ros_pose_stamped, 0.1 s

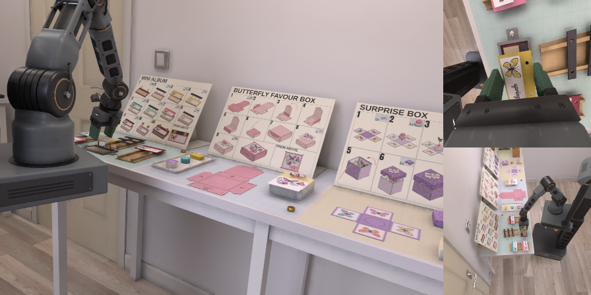R 337 303 64, -11 35 -93, 95 30 0, 57. Camera -195 -920 356, 66 71 -23, 74 -66 9
pose: {position: {x: 0.3366, y: 0.3027, z: 0.0636}, orientation: {x: -0.580, y: -0.793, z: -0.110, w: 0.149}}
gripper: {position: 0.0567}

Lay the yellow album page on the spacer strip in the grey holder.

pose: {position: {x: 0.3305, y: 0.3183, z: 0.0575}, orientation: {x: -0.582, y: -0.791, z: -0.115, w: 0.152}}
gripper: {position: 0.0469}
